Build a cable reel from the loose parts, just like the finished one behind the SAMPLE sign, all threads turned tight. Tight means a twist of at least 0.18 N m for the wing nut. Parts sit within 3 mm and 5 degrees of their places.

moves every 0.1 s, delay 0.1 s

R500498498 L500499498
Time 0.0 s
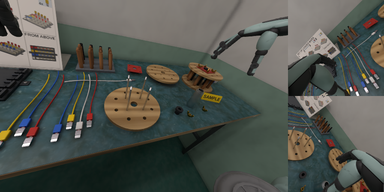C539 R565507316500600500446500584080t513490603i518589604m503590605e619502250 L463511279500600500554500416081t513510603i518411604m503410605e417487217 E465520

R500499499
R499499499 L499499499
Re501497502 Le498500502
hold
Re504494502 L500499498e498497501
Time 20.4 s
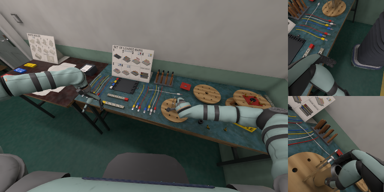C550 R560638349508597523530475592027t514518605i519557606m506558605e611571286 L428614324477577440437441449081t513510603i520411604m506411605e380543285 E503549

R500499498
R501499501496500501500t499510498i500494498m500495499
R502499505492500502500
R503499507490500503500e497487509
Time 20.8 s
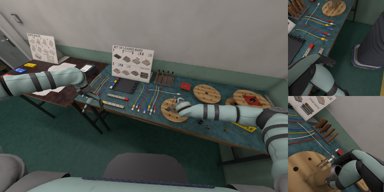C550 R560639350507598519530479593027t514518605i520557606m506558605e611571287 L428614324477577440437441449081t513510603i520411604m506411605e380543285 E503549

R503500508489500504500
R503500509489500504500
R503500508491500503500
R502500504495500502500
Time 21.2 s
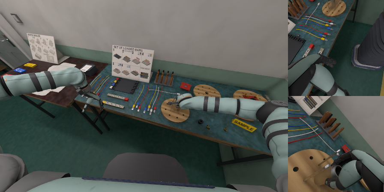C550 R561640353502600505531494595027t513518605i520557605m506559605e610566290 L428614324477577440437441449081t513510603i520411604m506411605e380543285 E503549

R501498500
hold
hold
R500499499t501508499i499496499m500496499 L499498499503498499500t500494501i500503501m500503500
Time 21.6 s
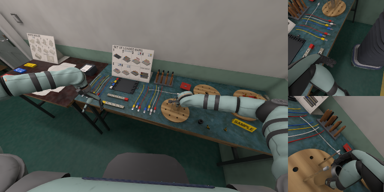C550 R562640354500600501531499595027t513518605i520557605m506559605e609565290 L428614324477577440437441449081t513510603i520411604m506411605e380543285 E503549

Rt500503500i500499500m500499500 L497498500506497497500t500488501i500508501m500509500
Rt500499500i500501500m500501500 L494497500512494495500t500485501i500511501m500512500
Rt500499500i500501500 L492497499518491494500t499488500i500512500m500512500
R500497498t500498500i500502500m500502500 L490497499521489494500t499489500i500511500m500512500
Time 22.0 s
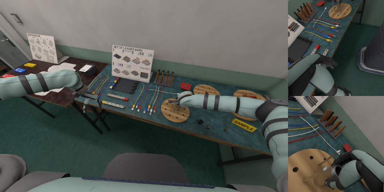C550 R562640354500600501531499595029t513517605i520558605m506560606e609565290 L427614325485585450439452437065t513498605i520420606m506420605e377541279 E503549

R501495498t500498500i500503500m500503500 L489497499523487494500t500488500i500511500m500512500
R501489499t500495500i500507500m500506500 L489498500525486496500t500486500i500511500m500512500
R501481500i500507500m500506500 L490498500524486498500t500489500i500511500m500512500
R500470500t500497500 L493500500520488499500t500496500i500511500m500507500
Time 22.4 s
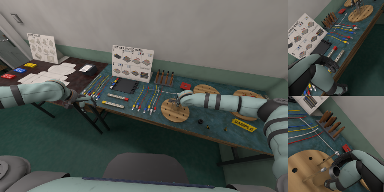C550 R562637354500600501531499595037t513514605i520563606m506564606e610564291 L422614326498598481451483414038t513484605i520434606m506434605e371536264 E503549

R500463499499499500500 L496503500515491500500t500497500i500505500m500505500
R499469500499494500500e506478499 L498508499509495500500t500497499
R497479501500487500500 L499510500t501485496i500506498m500507498
R495485501500478500500 L500507500t500497499i500503499m500502499
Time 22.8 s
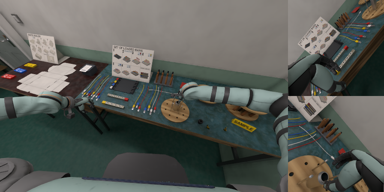C550 R561624355500600500525500597042t513512605i520566605m506567606e613557291 L420617327500600500461500408026t513479604i520441606m505441605e369535258 E503549

R493489501500472500500 Lt501489497i500508498m500506498
R493490501500472501500 Lt500507502i500498501m500498501
R494490501500474501500
R496493501500481500500
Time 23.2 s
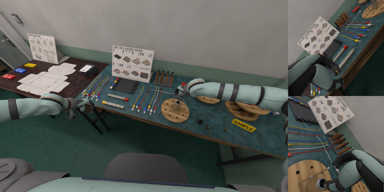C550 R558620355500600500485500599042t513512605i520566605m506567606e616552288 L420619327500600500461500408016t513473603i520445605m506444604e369537258 E503549

R498497500500489500500
hold
R500499499500499500500
hold
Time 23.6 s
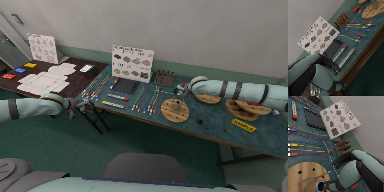C550 R557619356500600500471500596042t513512605i520566605m506567606e617550287 L420619327500600500461500408024t513479605i520442605m506442605e369537258 E503549

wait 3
R501499498
hold
hold
B501500499
B506498492
B515493480
